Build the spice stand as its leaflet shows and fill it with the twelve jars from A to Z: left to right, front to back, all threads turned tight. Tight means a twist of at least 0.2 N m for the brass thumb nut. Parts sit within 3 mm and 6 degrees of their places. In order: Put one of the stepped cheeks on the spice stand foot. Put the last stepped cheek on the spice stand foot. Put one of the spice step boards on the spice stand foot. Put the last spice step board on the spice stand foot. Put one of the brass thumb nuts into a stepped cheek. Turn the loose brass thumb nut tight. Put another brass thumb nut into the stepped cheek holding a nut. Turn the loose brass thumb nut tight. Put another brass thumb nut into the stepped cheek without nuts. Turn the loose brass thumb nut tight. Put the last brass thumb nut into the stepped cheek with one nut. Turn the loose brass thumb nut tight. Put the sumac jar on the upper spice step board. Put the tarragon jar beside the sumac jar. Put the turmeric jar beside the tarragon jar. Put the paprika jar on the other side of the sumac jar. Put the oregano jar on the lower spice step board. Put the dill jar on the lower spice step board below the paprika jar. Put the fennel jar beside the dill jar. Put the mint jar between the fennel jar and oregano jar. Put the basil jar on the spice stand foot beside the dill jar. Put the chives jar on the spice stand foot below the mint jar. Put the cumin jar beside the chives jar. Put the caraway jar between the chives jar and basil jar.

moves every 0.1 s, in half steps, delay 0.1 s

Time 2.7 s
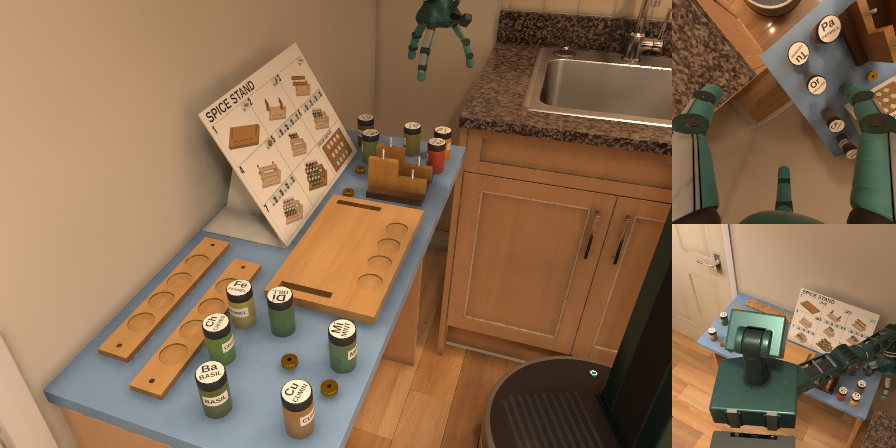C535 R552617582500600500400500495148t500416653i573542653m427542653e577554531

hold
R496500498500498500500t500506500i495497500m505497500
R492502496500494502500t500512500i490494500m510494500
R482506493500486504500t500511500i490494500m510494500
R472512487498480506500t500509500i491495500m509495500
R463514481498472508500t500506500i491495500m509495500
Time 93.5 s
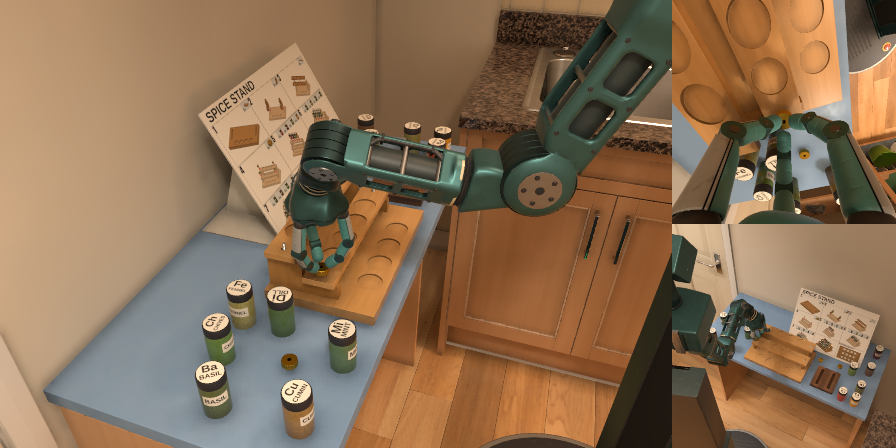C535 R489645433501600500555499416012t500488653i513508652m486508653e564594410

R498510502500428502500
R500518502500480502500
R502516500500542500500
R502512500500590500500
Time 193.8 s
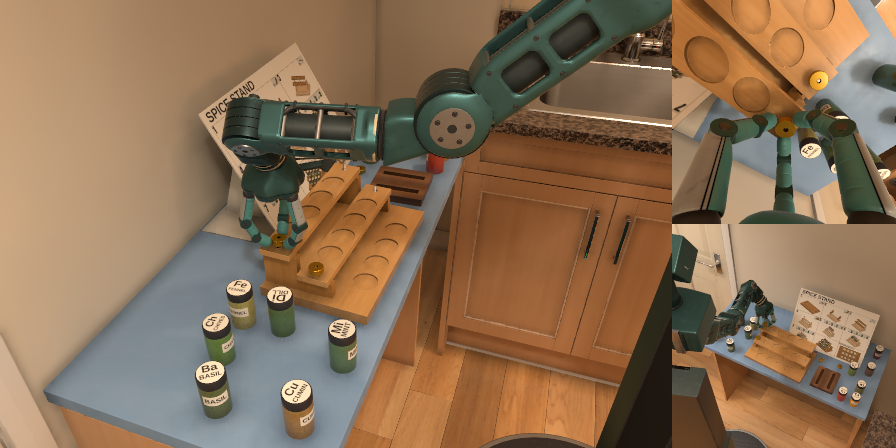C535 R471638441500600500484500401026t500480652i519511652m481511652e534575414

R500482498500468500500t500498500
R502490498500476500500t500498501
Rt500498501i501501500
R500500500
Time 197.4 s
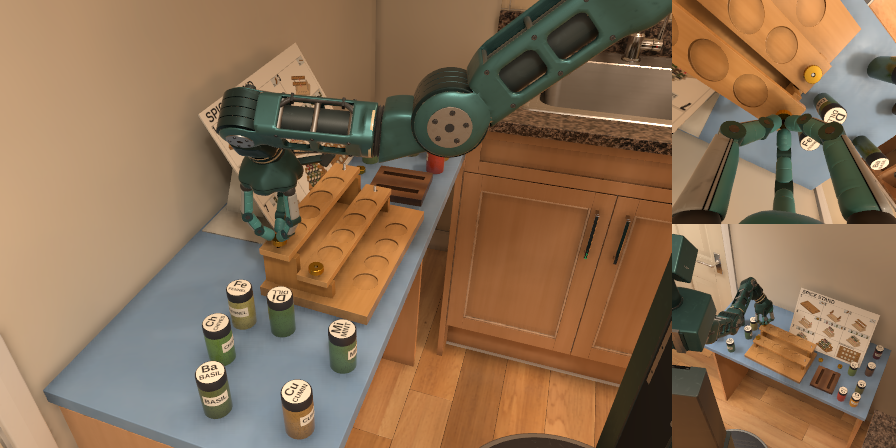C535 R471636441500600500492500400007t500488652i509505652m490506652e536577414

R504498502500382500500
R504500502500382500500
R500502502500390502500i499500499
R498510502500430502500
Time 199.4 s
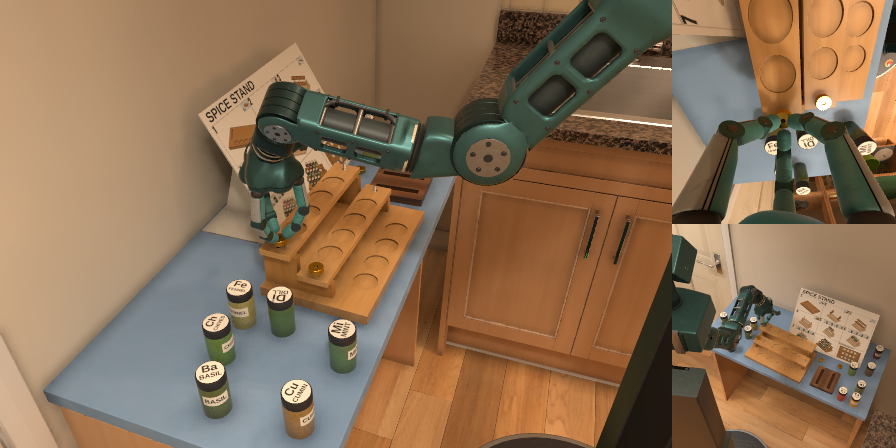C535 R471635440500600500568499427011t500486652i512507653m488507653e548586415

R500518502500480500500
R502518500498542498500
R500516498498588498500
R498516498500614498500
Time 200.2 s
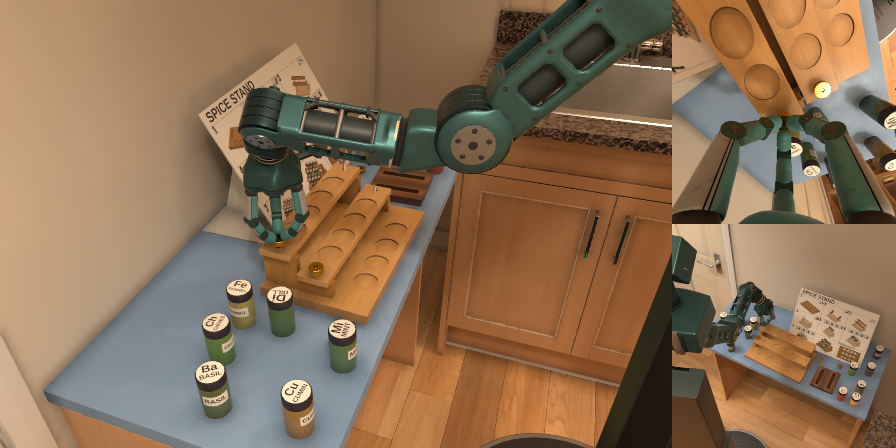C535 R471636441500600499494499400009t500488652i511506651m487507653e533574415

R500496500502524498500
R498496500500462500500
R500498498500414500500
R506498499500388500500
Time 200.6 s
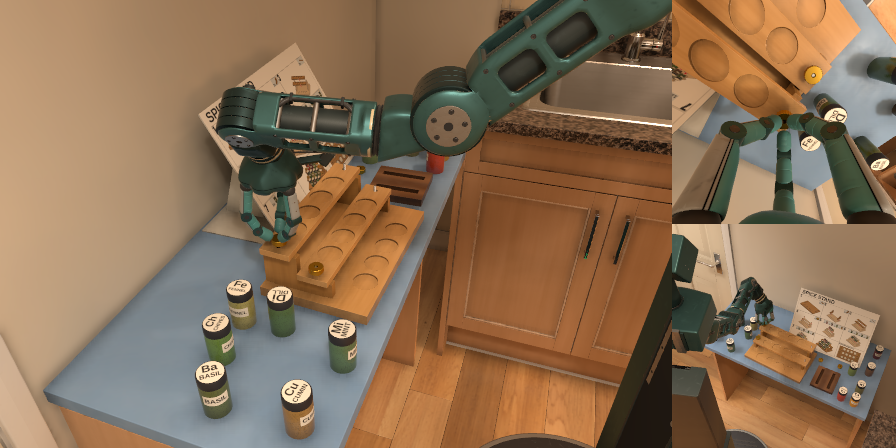C535 R470636441500600499492499400011t500488652i512507653m487508653e536577414

R506498501502382500500
R502500504502382502500
R498504504500390502500
R498510504500428502500
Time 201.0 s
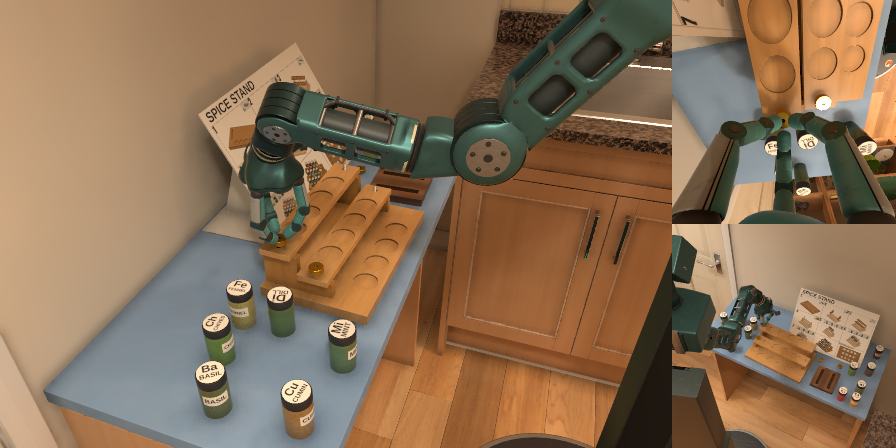C535 R471635440501600500560499420011t500488652i513507654m487508653e546585415

R500516502500478500500
R502516498500542500500
R502516498500590498500
R500516498500614498500
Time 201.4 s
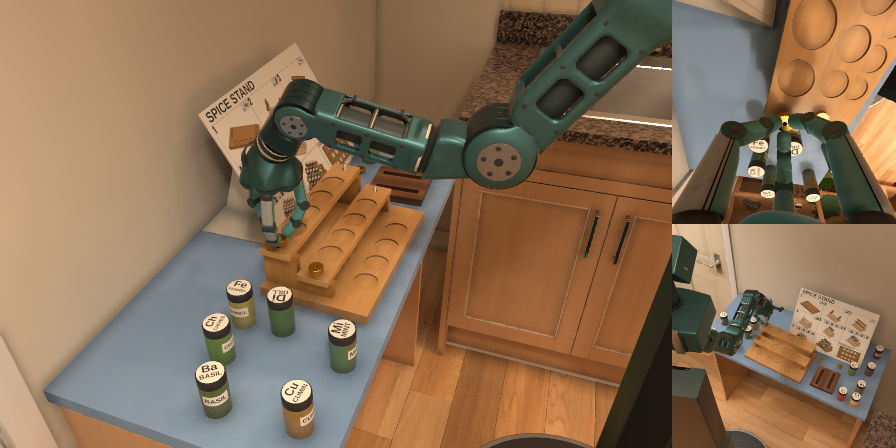C535 R471636441500600500575500434012t500488652i513507653m487508653e548586416

R500514498500620498500i501501501
R500514498500622498500
R500512498502614498500
R500504500502576498500
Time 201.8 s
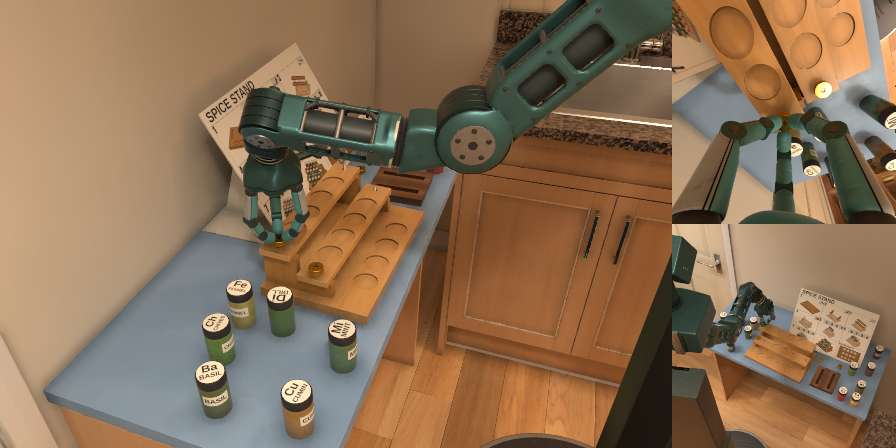C535 R471636441499600499494499400011t500488652i513507653m487508653e533574415

R500496500502524498500
R498494498500462498500
R500496498500414500500
R504498500500388500500
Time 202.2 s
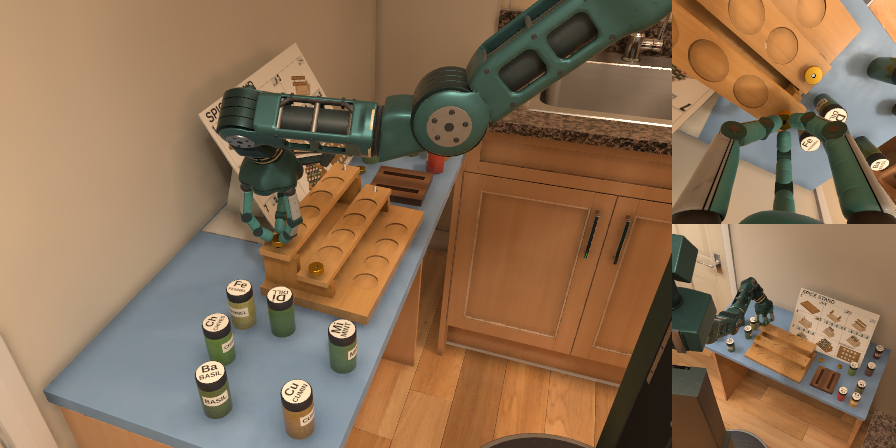C535 R471636441500600499484499401012t500488652i514508654m487508653e533574414

R506498501502382500500
R504500504502382502500
R500502504500390502500
R498500502500428502500
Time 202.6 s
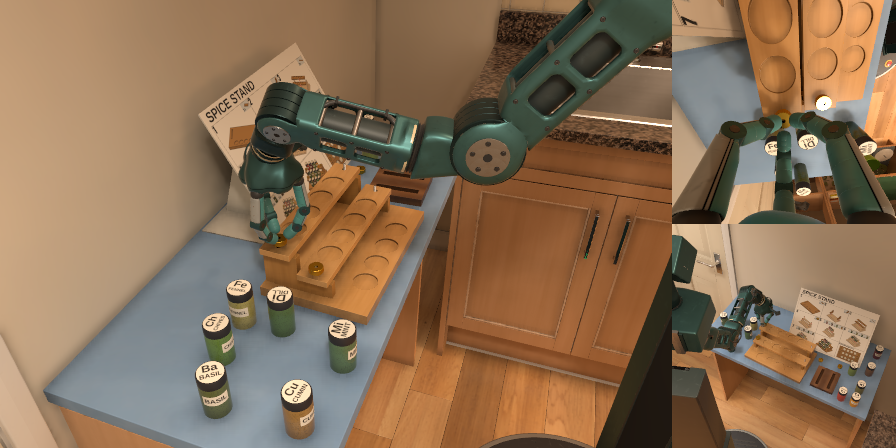C535 R471636441500600500568500427013t500488653i514508654m487508653e548586415

hold
R500500500500496500500
hold
hold
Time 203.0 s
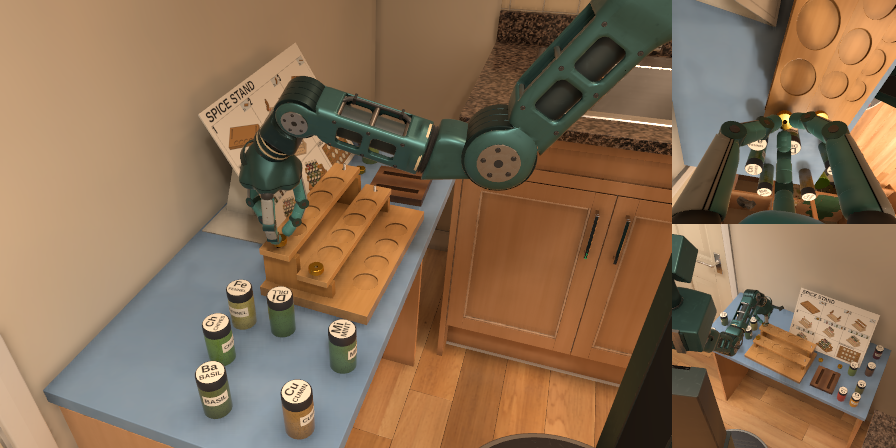C535 R471636441500600500582500443013t500488653i514508654m487508653e549587416

R502510500
R502518500500508500500
R502516500500546498500
R502514500500588498500
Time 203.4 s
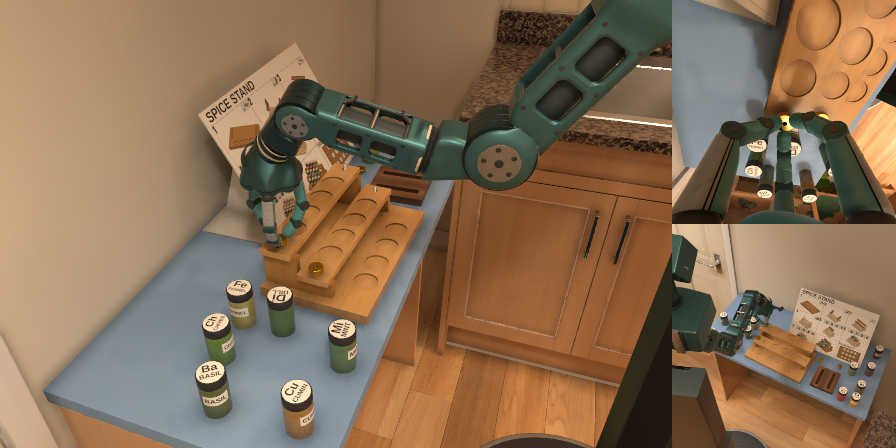C535 R471636441499600500579501439012t500488652i514508654m487508653e548586416

R500514498500614498500t500499501
R500514498500620498500t500498501
R500514498500620498500
R502512498500612498500t500497502
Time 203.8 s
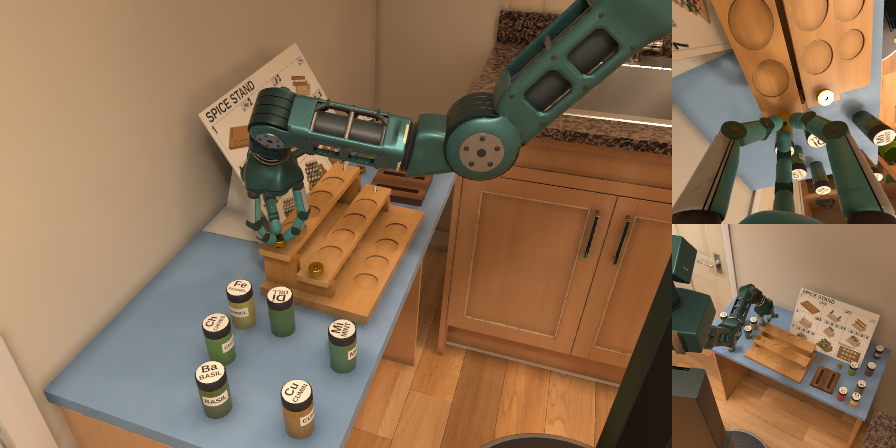C535 R471637441500600500514500401012t500489652i514508654m487508653e537578414

R500502498502574498500t500496502
R500496498500522498500
R500494498500460498500t500499500
R502496500500412500500t500502499
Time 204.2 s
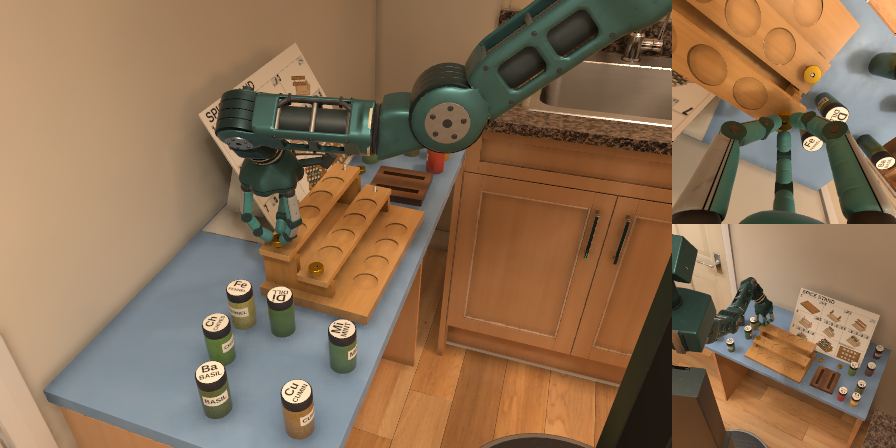C535 R471636441500600500474500404014t500487653i514508654m487508653e531572415

R504498500500388500500
R504498502500382500500
R502500502500382500500
R500502502500390502500
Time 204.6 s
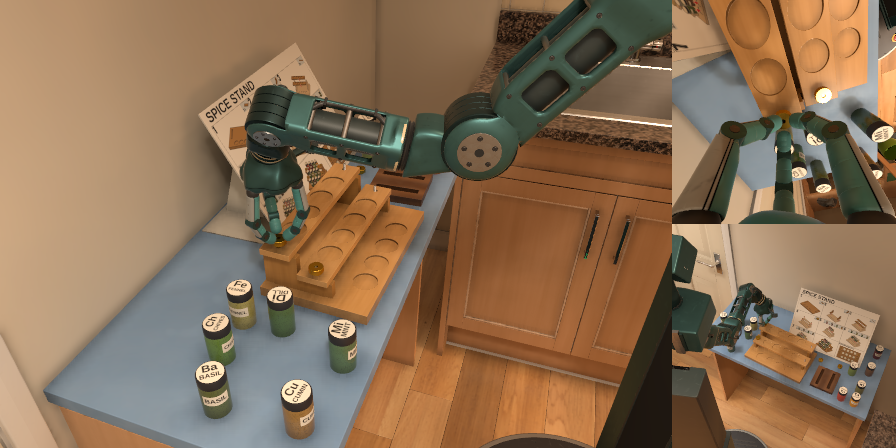C535 R471635441501600500552500414012t500488652i514508654m487508653e546584415

R498510502500430502500
R498518502500480502500
R502516500500540500500
R502514500498588498500t500499500
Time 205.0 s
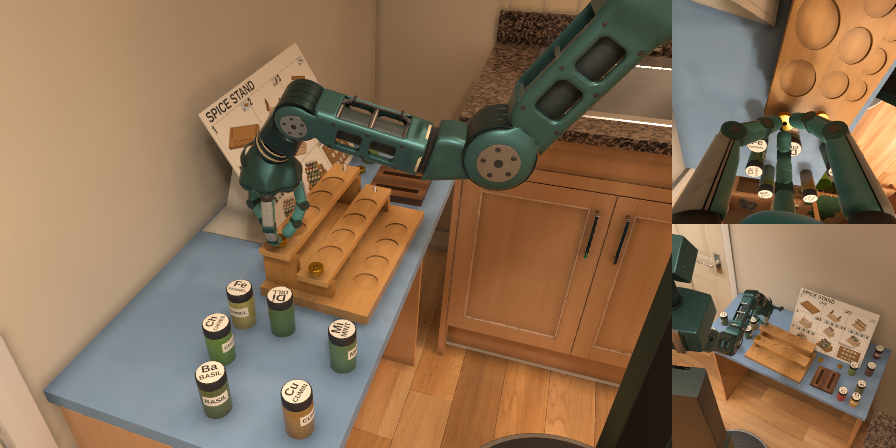C535 R471636441499600501579501439012t500488652i514508653m486508653e548586415

R500514500498614498500
R500514500500622498500t500499501
R500514500502622498500
R500512500502614498500m499500501
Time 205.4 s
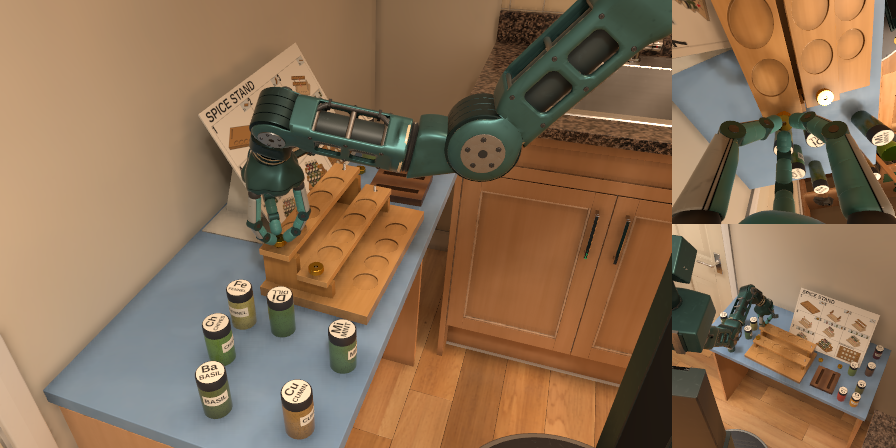C535 R471637441499600499515499401012t500488652i514508654m487508653e537578414

R500504500502574498500
R500496500502524496500
R500494500500462496500
R502496500500414498500
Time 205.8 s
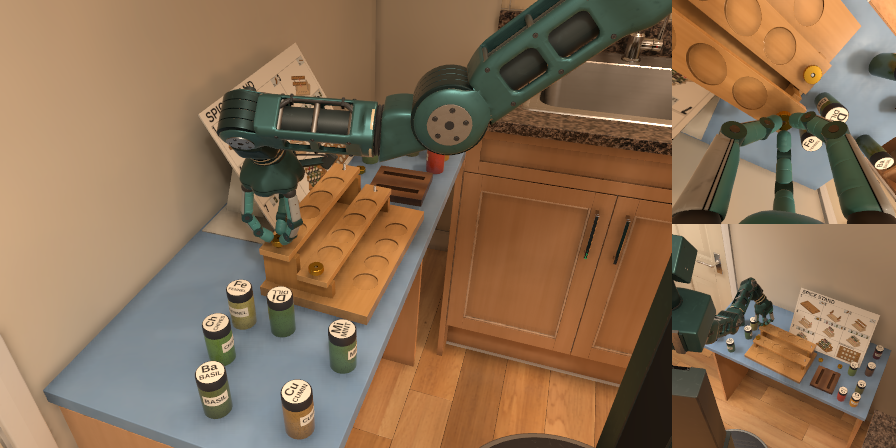C535 R471636441500600500477500403013t500488653i514508654m486508653e533574414

R504498500500388500500
R504498502500382502500
R502498502500382502500
R500502502500390500500
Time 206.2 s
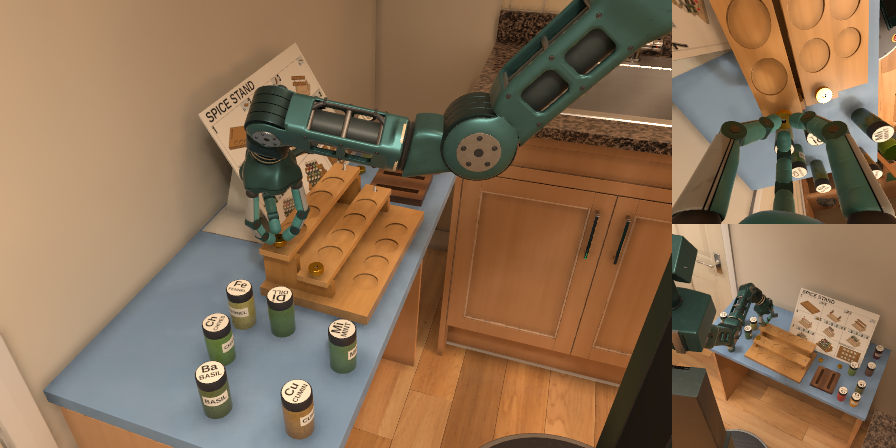C535 R471636441501600500543499410013t500487653i514508654m486508654e543583414

R498510502500430500500
R500518502500480502500
R502516500500542500500
R502514498500588498500
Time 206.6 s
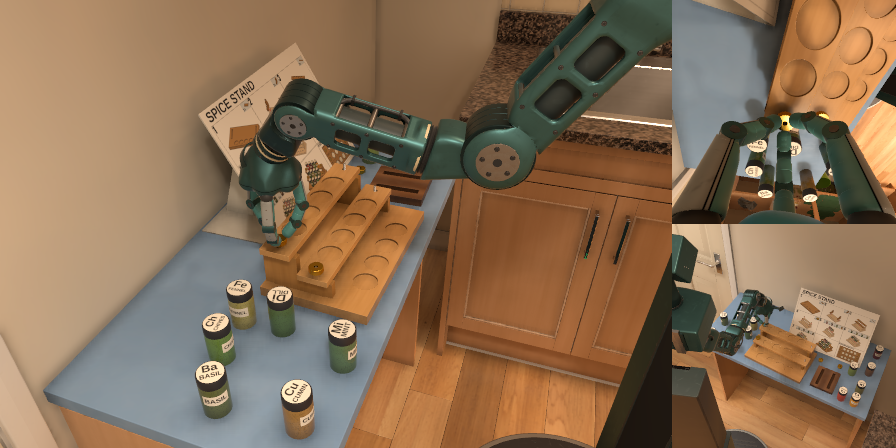C535 R471636441499600500580501439013t500488653i514508653m486508654e548586416

R500514498500614498500
R500514498500620498500i501501501
R500514498500622498500
R500512498502614498500
